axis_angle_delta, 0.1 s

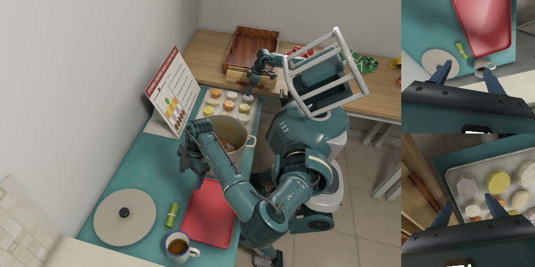R 277 -437 92, 18 0 -98, -1 100 0, 75. L 396 300 236, 10 15 -98, -81 58 1, 74. Base. Camera 252 782 985, 16 -67 -73, -97 -26 3

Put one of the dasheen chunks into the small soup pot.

right position: -0.2 0.0 -2.7
left position: 0.0 0.0 0.0; rotation: -0.68 -0.73 0.07 0.1
base: 0.0 0.0 0.0
